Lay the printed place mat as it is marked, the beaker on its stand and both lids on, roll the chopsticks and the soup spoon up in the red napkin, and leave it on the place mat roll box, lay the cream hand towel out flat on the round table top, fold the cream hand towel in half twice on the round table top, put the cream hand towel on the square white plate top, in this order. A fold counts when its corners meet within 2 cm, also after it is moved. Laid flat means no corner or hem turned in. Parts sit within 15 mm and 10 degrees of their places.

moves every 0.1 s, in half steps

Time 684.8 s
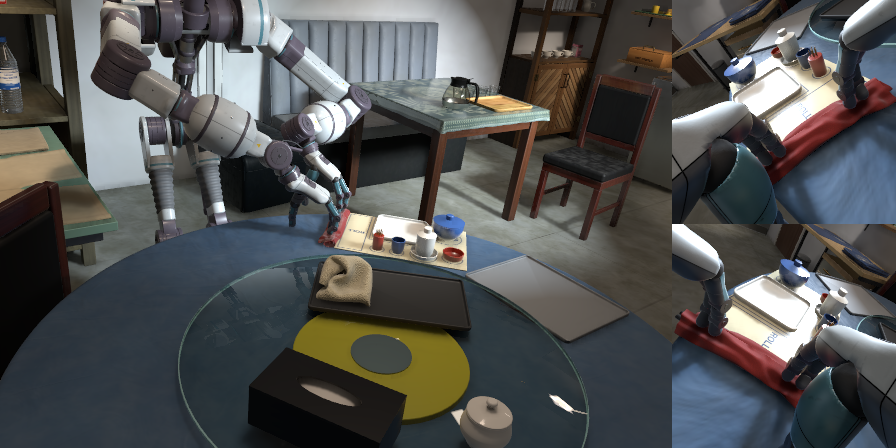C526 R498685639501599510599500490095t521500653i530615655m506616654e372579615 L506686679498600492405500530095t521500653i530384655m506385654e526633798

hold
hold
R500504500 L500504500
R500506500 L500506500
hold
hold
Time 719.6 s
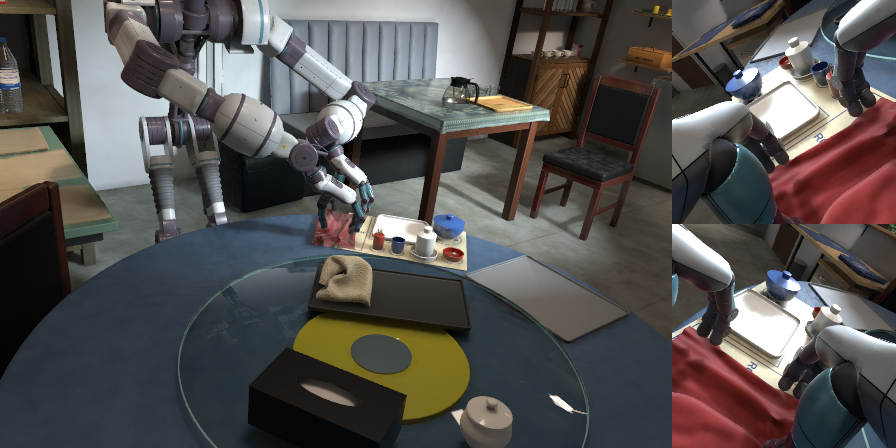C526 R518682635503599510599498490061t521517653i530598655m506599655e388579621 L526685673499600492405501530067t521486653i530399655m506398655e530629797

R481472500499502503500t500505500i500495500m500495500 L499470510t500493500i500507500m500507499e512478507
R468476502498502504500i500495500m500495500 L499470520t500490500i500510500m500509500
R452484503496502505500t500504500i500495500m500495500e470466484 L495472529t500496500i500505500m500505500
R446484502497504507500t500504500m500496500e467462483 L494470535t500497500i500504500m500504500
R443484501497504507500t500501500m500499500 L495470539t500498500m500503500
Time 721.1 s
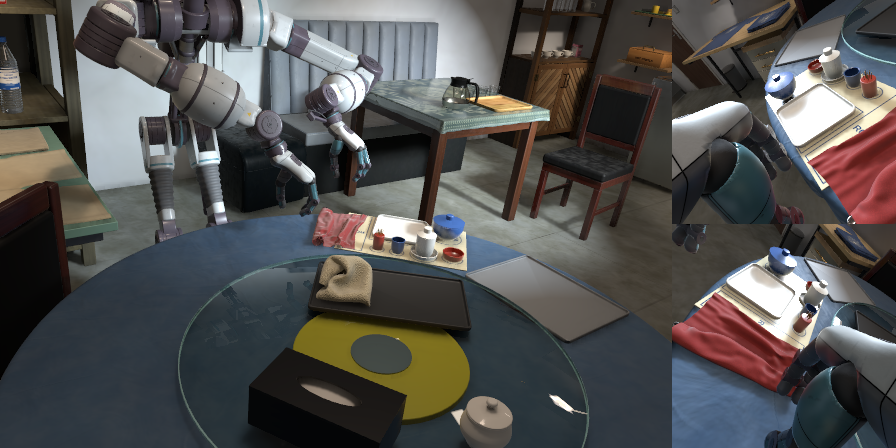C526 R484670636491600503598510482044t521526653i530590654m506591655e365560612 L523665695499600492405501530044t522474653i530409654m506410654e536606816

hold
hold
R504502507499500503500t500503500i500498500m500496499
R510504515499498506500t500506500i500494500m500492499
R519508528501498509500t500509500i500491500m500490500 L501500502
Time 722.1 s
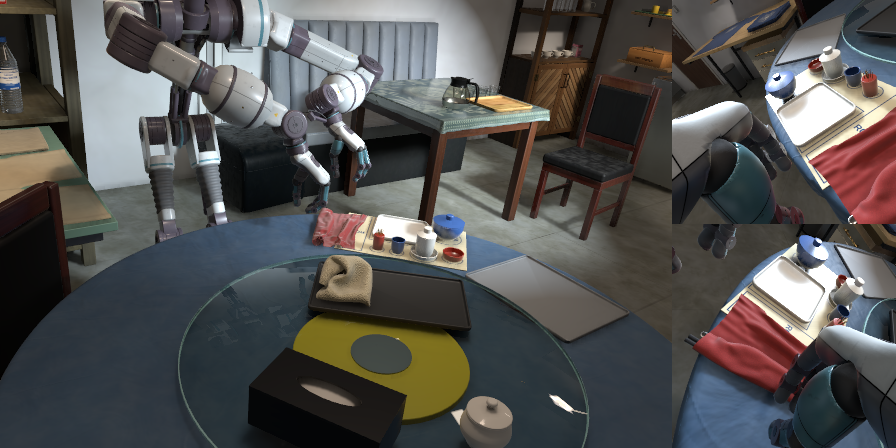C526 R492674650474596504595526486018t522538653i530578654m506577654e382563617 L523665695499600492405501530044t522474653i530409654m506410654e536606816

R534512549503496515500t500501500i500499500m500499500
R534514549501496516500t500501500
R533516550501496516500t500506498i500497499m500498499
R530516545502498513500t500500501i500500501m500499500 L500500500
R522514534502498511500t500501500i499500500e545510525
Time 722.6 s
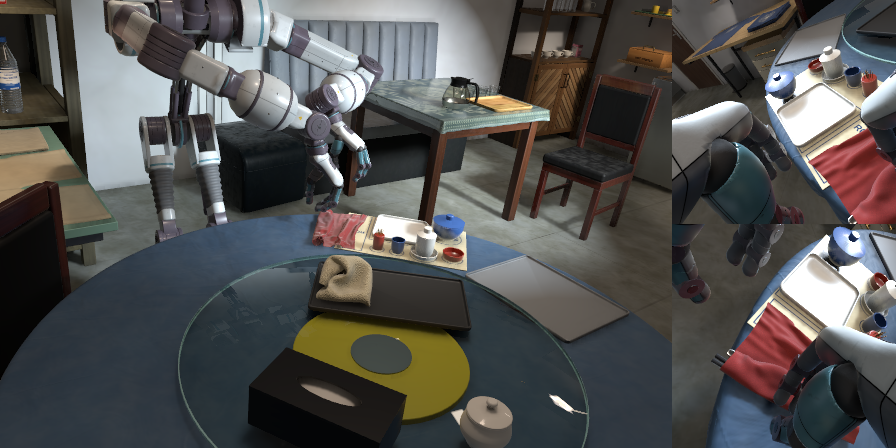C526 R499677661462593505592538489011t522543652i530576654m506575654e398568625 L523665695499600492404501530044t522474653i530409654m506410654e536606816

R513516523t500504499i500497499m500499500
R507518514t500499500i500499500m500501500
R504520509500500500500
R503520508
R502518506
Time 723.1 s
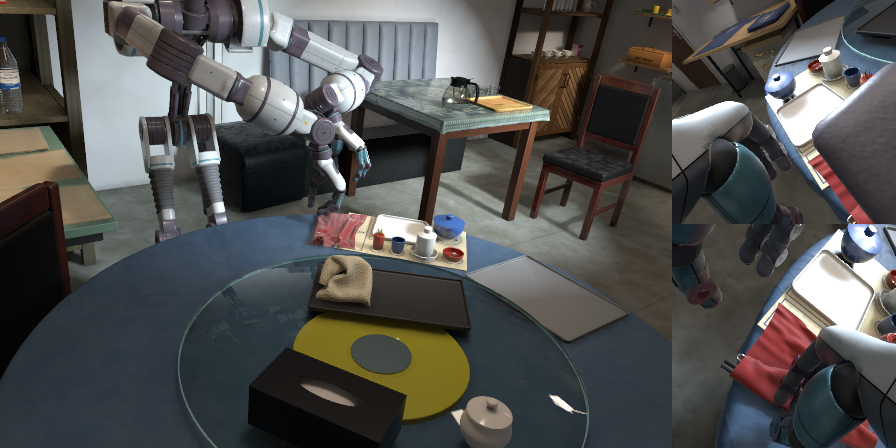C526 R501682665459591505591541490014t521541653i530576655m506576654e403571628 L523665695499600492405501530044t522474653i530409654m506410654e536607816

R501514504
R499508503
R499504503
hold
hold
hold
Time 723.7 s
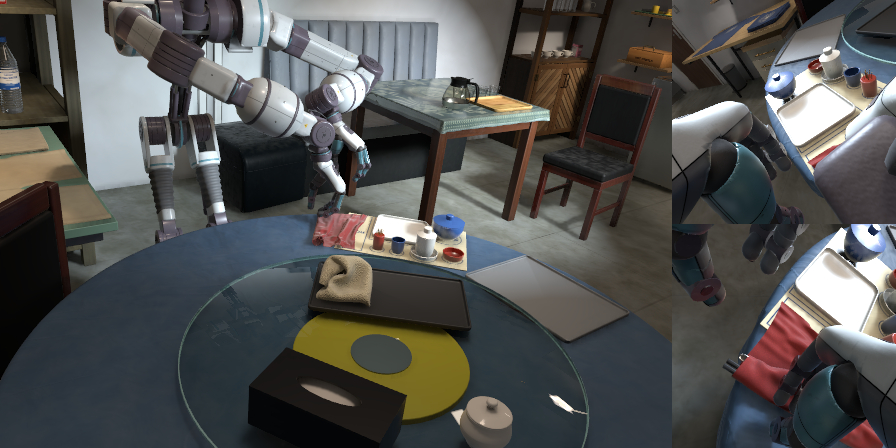C526 R501683665460591505591541490014t521541653i530576655m506576654e403572628 L523665695499600492405501530044t522474653i530409654m506410654e537607816

L502500506
L503500515
R502502499 L504500528
L506500539
R503502501 L508500545
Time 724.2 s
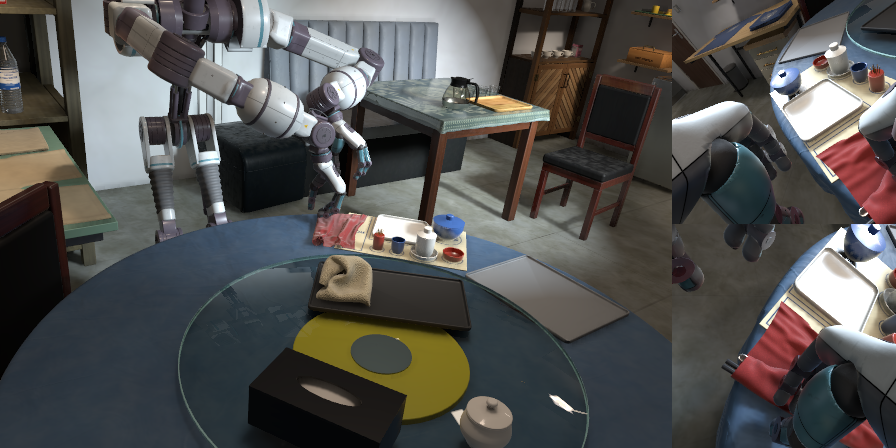C526 R501684665460591505591541490014t521541653i530576655m506576654e403572628 L524665701499600492404501530044t522474653i530409654m506410654e537601821

R503502501 L509500547
L509500547
R502502499 L508500542
L505500533
L503500522
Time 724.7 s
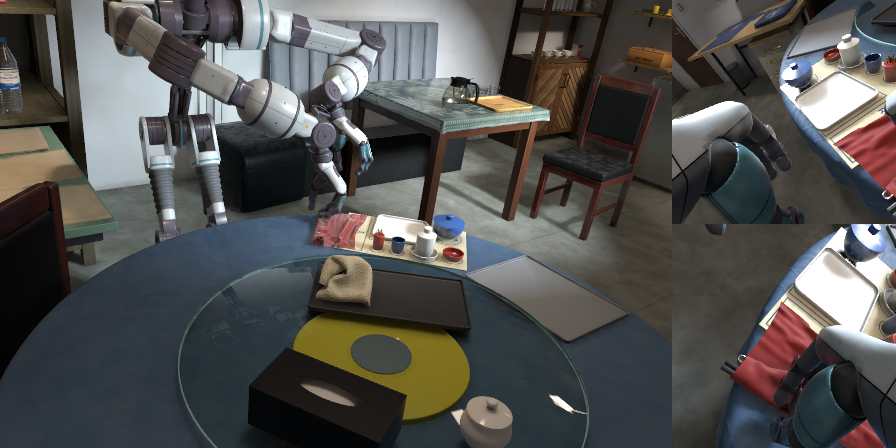C526 R502684665460591505591541490014t521541653i530576655m506576654e404573628 L526665712499600492404501530044t522474653i530409654m506410654e538585830

L502500511
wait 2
L500500500
hold
R500502500
hold
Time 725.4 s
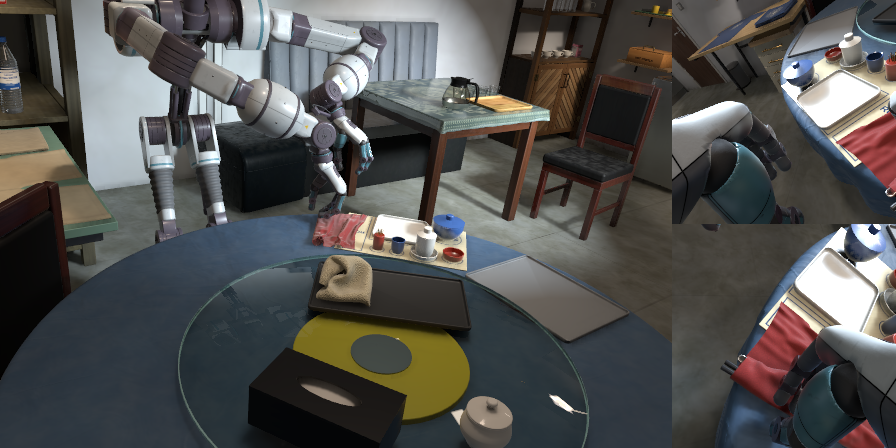C526 R502684665460591505591541490014t521541653i530576655m506576654e404573628 L526665712499600492404501530044t522474653i530409654m506410654e538582830

hold
R500502500
hold
R500502500
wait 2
R500502500
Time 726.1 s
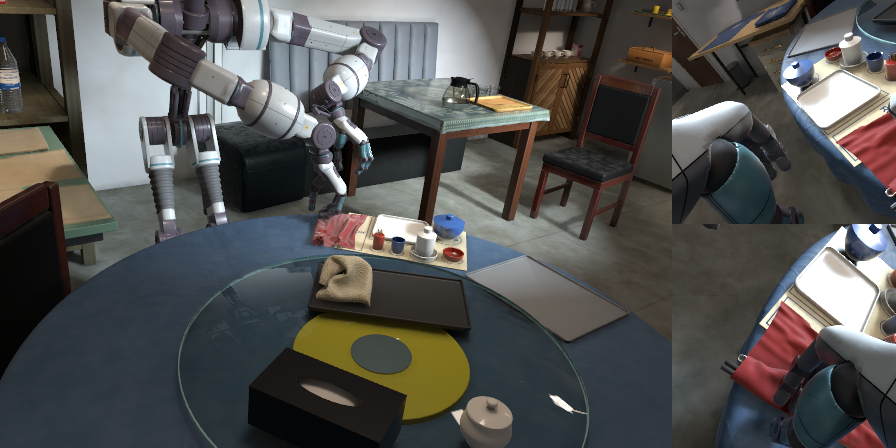C526 R502685665460591505591541490014t521541653i530576655m506576654e404573629 L526665712499600492404501530044t522474653i530409654m506410654e538582830

R500504500
hold
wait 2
R500502500
R500504500
hold
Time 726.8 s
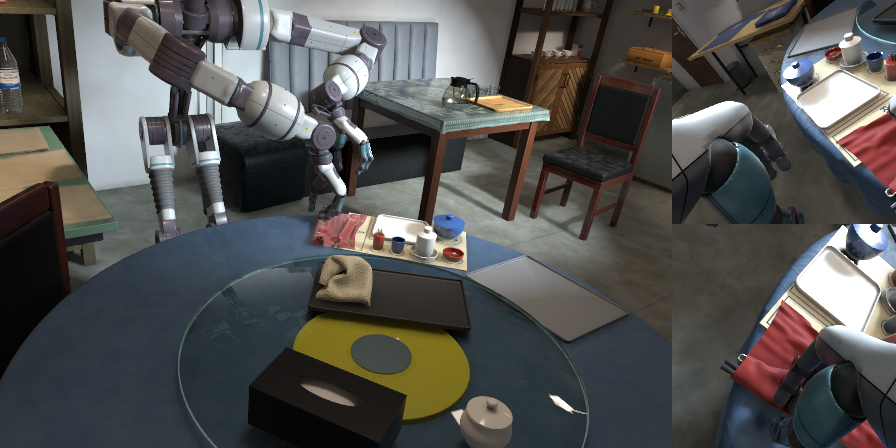C526 R502686665460591505591541490014t521541653i530576655m506576654e404574629 L526665712499600492404501530044t522474653i530409654m506410654e538582830

hold
hold
R500502500
R500504500
Rm500500501
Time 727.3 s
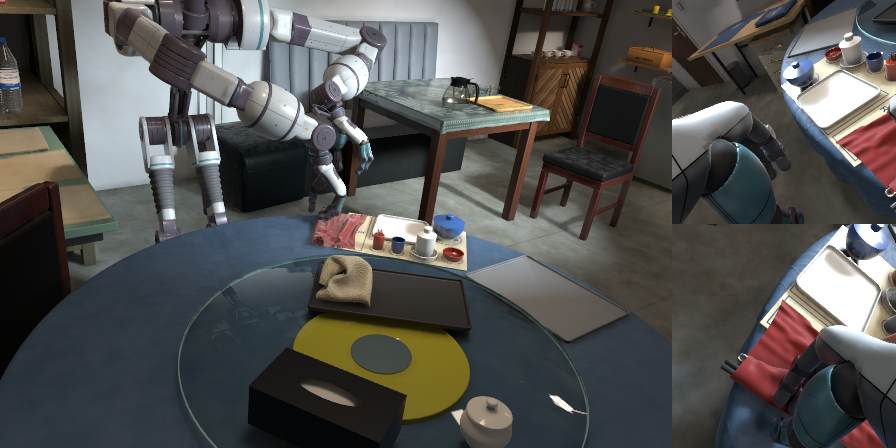C526 R502686665460591505591540490014t521541653i530576655m506575654e404574629 L526665712499600492404501530044t522474653i530409654m506410654e538582830

Rm500501501
hold
Rm500502501
hold
R500502500m500503501
R500504500
R500506500
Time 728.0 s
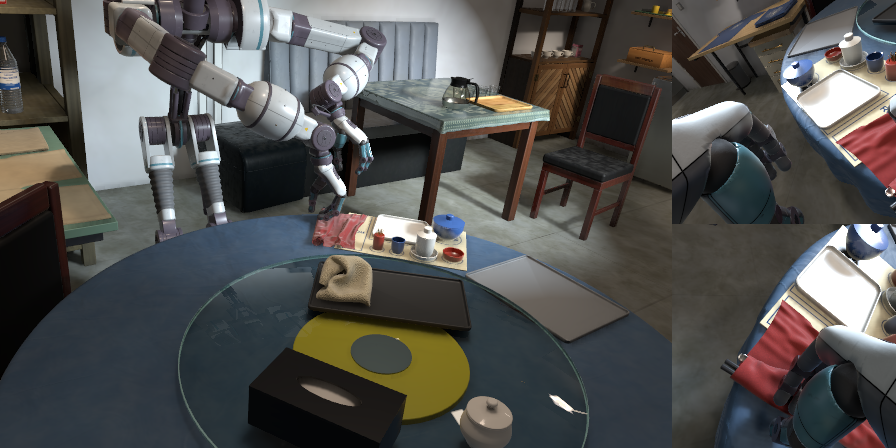C526 R502686665460592505591540490014t521541653i530576655m506575654e404574629 L526665712499600492404501530044t522474653i530409654m506410654e538582830

hold
Rm499504501
hold
hold
Rm500505501
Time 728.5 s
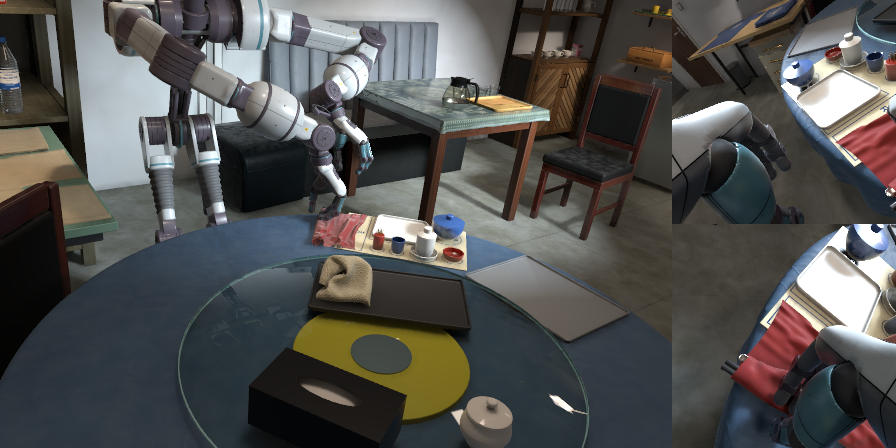C526 R502686665460592505591540490013t521541653i530576655m505574654e404574629 L526665712499600492404501530044t522474653i530409654m506410654e538582830

hold
Rm500506502
hold
R500504500e507496503
R499506503
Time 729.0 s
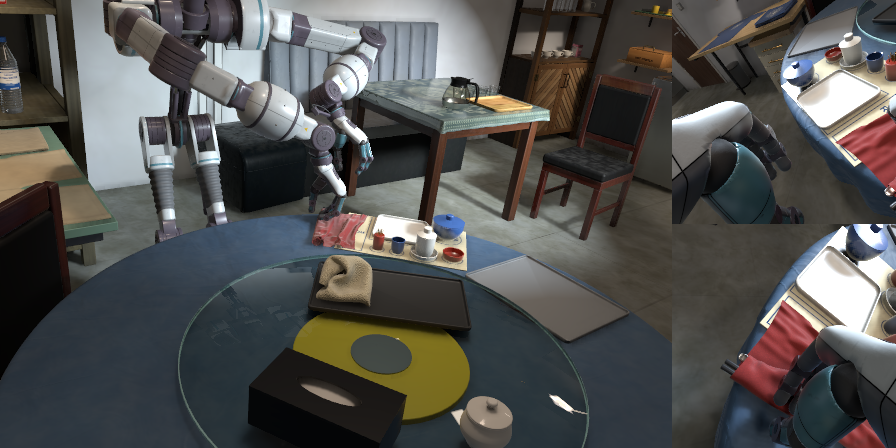C526 R502686665460592505591540490014t521541653i530576655m506575654e404574629 L526665712499600492404501530044t522474653i530409654m506410654e538582830

R502506506m500506502
R501506509
R500506512
R500506512
R500506512
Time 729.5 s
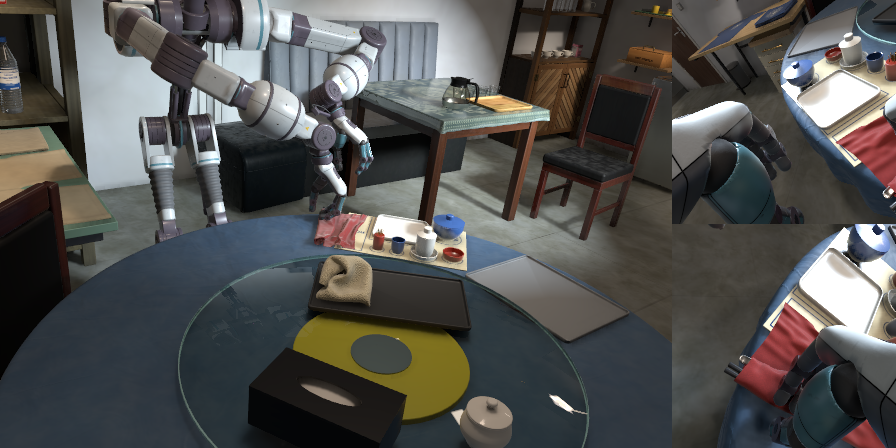C526 R503686667460592505591540490015t521541653i530576655m506577655e405574629 L526665712499600492404501530044t522474653i530409654m506410654e538582830

R500504512m500503501
R500504512m500502501
R500504512m500501501
R501504509
R500504507i500501500m500501500
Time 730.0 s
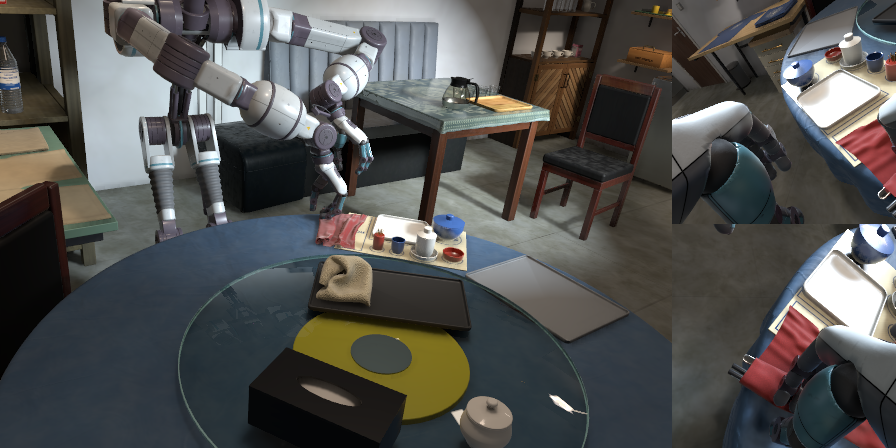C526 R503686669460592505591540490015t521541653i530575654m506578655e406574630 L526665712499600492404501530044t522474653i530409654m506410654e538582830

Rm500501500
Rm501500500
hold
hold
Rm499500500
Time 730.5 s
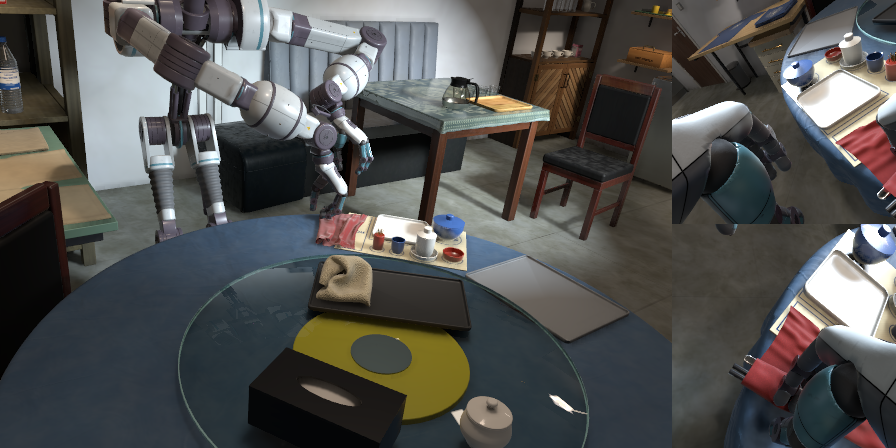C526 R503687670460592505591540490014t521541653i530575654m507577655e406574630 L526665712499600492404501530044t522474653i530409654m506410654e538582830

Ri500502501m499500500
R498502501
R498498501
R498494501
R500488500m500499500
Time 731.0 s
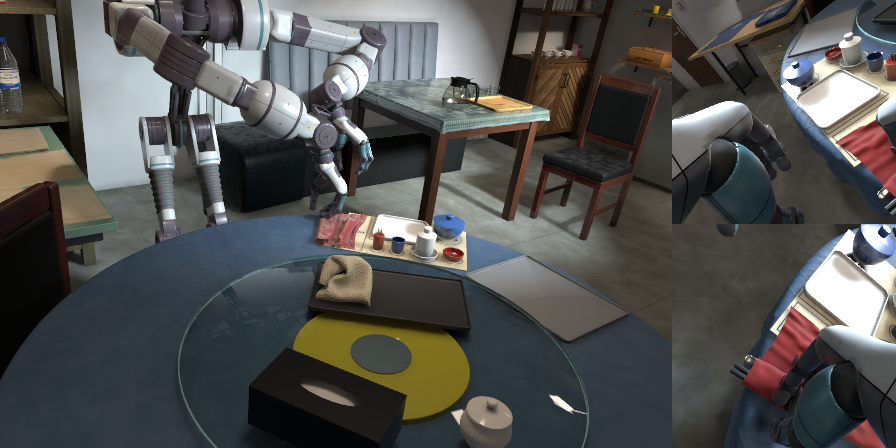C526 R503686670460591505591540490015t521541653i530576655m506577655e406574630 L526665712498600492404501530044t522474653i530409654m506410654e538582830

R503484501t500496500i500504500m500503500
R508484502t500492501i500507500m500507500
R518486502500502500500t500491500i500508499m500509499
R525490502t500493500m500506500e508520509
R530492502500504500500i500503500m500503500e503540508
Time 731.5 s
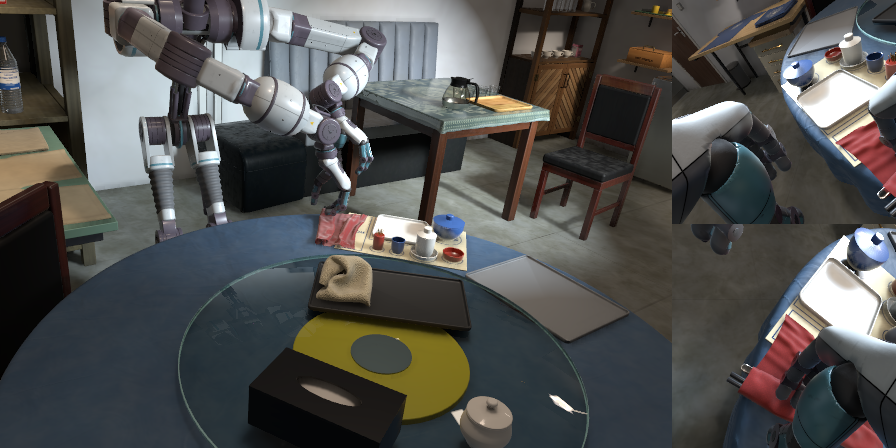C526 R506682670460591505591540489032t521532653i530584654m506585654e407574631 L526665712499600492404501530044t522474653i530409654m506410654e538582830

R530496502e504552509
R532496501500504500500e508546512
R530496502e512534514
R524500501e510528512
R517506501e505528511
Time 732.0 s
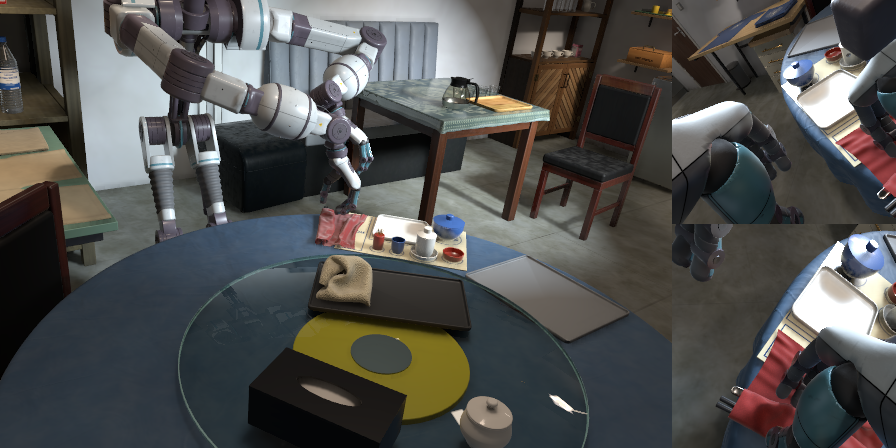C526 R513681671460591507590541487035t521530653i530586655m506586654e409584634 L526665712499600492404501530044t522474653i530409654m506410654e538582830

R507514500500502500500e500532507
R503514501e496530505
R500518500e495532503
R502516499e493530504
R500514500e493530504
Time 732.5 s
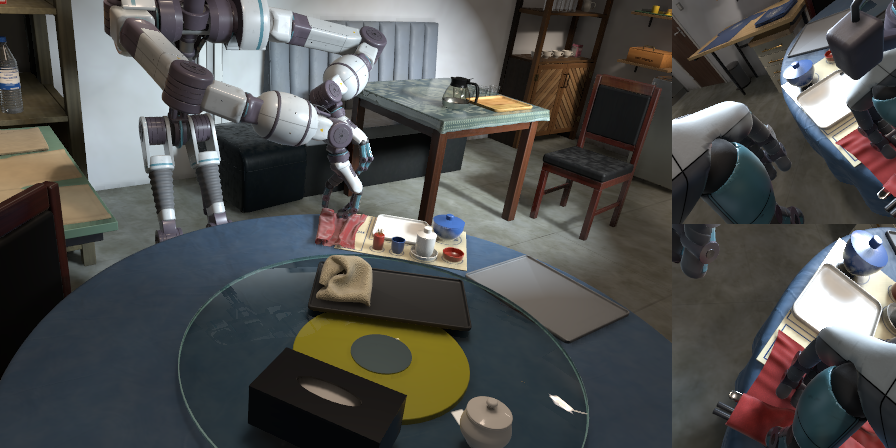C526 R515685671460591507590541486035t521530653i530586655m506586654e408592635 L526665712499600492404501530044t522474653i530409654m506410654e538582830

R500510500e493528504
Re495520503
hold
hold
hold
hold
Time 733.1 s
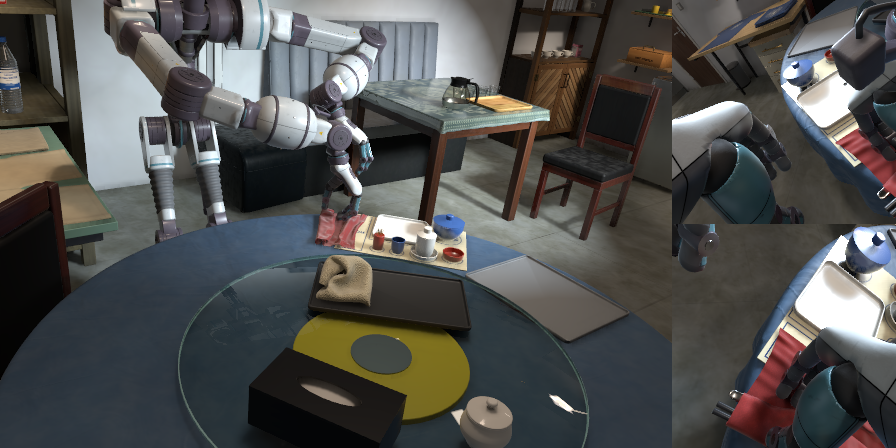C526 R515686671460591507590541486035t521530653i530586655m506586654e407596636 L526665712498600492404501530044t522474653i530409654m506410654e538582830

hold
R500502500e498510501
Re495520503
Re493524504
R500500500e493520504
Re497514502
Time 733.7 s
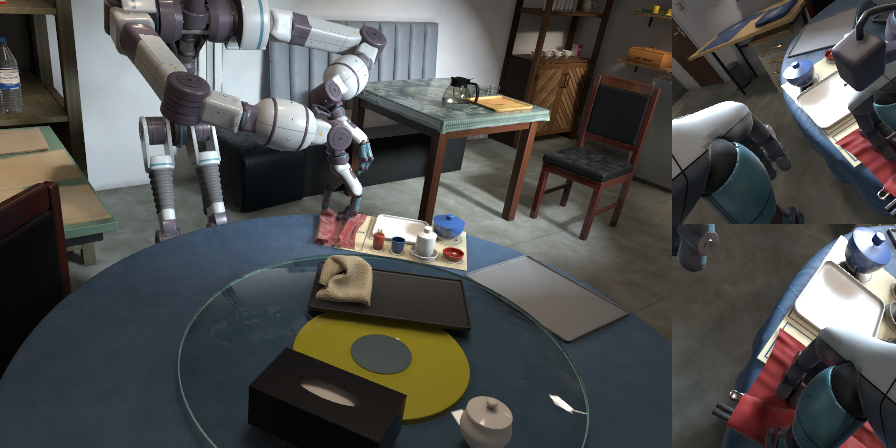C526 R515686671460591507590541486035t521530653i530586655m506586654e406600637 L526665712499600492404501530044t522474653i530409654m506410654e538582830

hold
hold
hold
hold
R500502500e498510504
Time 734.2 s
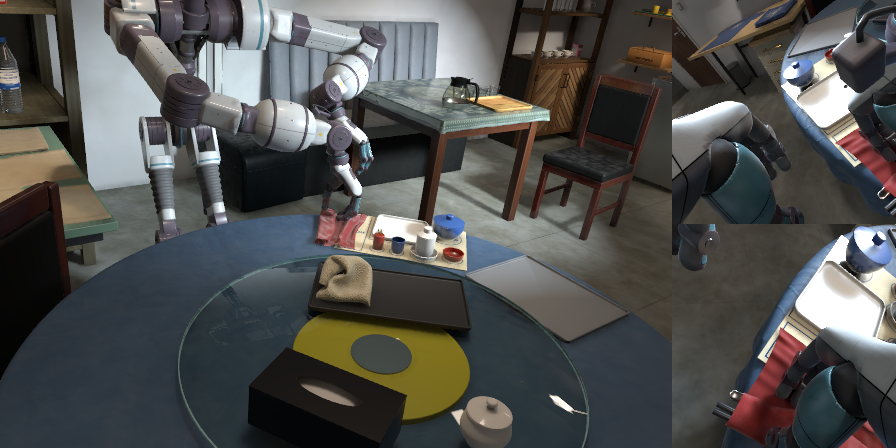C526 R515687671460591507590541486035t521530653i530586655m506586654e406601637 L526665712499600492404501530044t522474653i530409654m506410654e538582830

R500504500e496518505
Re498516504
hold
hold
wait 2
R501502502e498510504
